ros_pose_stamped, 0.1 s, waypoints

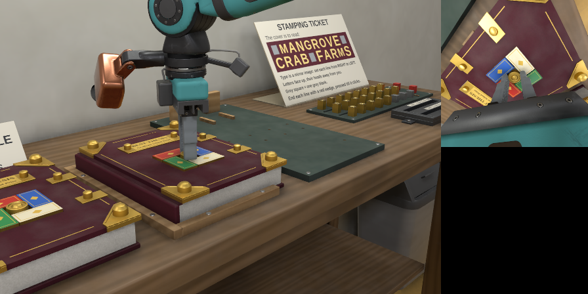R 665 216 51, 0 0 -100, -87 50 0, 25. Base. Camera 78 704 315, 68 -65 -32, -69 -72 -1
pose: {position: {x: 0.6648, y: 0.2158, z: 0.0505}, orientation: {x: -0.501, y: 0.865, z: -0.001, w: 0.001}}
gripper: {position: 0.0246}
base: {forward: 0.0000, left: 0.0000, turn_left: 0.000}

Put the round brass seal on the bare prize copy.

pose: {position: {x: 0.6655, y: 0.2156, z: 0.0518}, orientation: {x: -0.503, y: 0.864, z: 0.002, w: -0.001}}
gripper: {position: 0.0000}
base: {forward: -0.0002, left: 0.0000, turn_left: 0.000}
